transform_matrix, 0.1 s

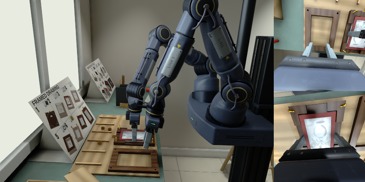R 453 57 35, 0 0 -100, 1 100 0, 104. L 401 250 102, 20 3 -98, 0 -100 -3, 46. Base. Camera 422 1007 549, 3 -95 -30, -100 -3 2
right matrix: -1.000 0.010 -0.001 0.453 0.010 1.000 -0.005 0.057 0.001 -0.005 -1.000 0.035; gripper: 0.104
left matrix: 0.979 0.001 0.203 0.401 -0.005 -1.000 0.028 0.250 0.203 -0.029 -0.979 0.102; gripper: 0.046
base: 0.000 0.000 0.000

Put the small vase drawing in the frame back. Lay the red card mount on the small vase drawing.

right matrix: -1.000 0.014 0.000 0.453 0.014 1.000 -0.003 0.058 0.000 -0.003 -1.000 0.032; gripper: 0.102
base: 0.000 0.000 -0.001
